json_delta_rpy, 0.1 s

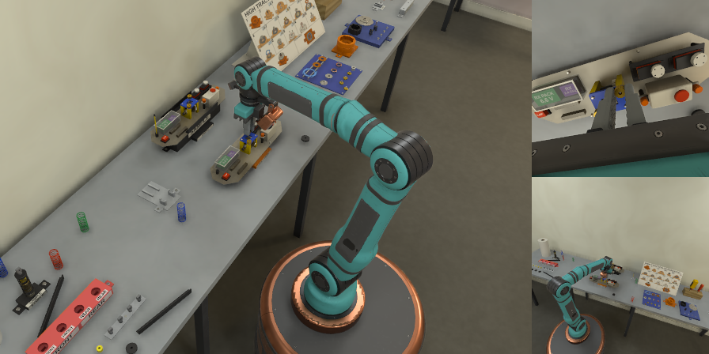R 417 -275 944, 0 0 -100, -41 -91 0, 14. Camera 201 1031 2125, 8 -68 -73, -98 -17 6

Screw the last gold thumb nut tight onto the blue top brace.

{"arm": {"rotation": {"roll": -0.1, "pitch": 0.1, "yaw": 5.7}, "grip": 0.08}}
